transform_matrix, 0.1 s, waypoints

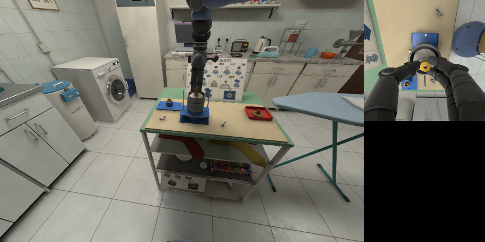R 745 -7 199, 0 0 -100, -100 8 0, 12, tips 0 -19 177, 15 15 178, -15 16 178. Base. Camera 141 7 464, 77 8 -63, 11 -99 0
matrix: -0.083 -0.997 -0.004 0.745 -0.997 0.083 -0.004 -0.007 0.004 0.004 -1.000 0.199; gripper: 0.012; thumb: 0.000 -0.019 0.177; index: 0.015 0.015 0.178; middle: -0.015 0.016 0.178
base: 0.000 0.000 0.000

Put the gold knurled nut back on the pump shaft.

matrix: -0.651 -0.759 -0.008 0.744 -0.759 0.651 -0.006 -0.009 0.010 0.002 -1.000 0.199; gripper: 0.000; thumb: 0.000 -0.006 0.172; index: 0.015 0.008 0.175; middle: -0.015 0.005 0.174
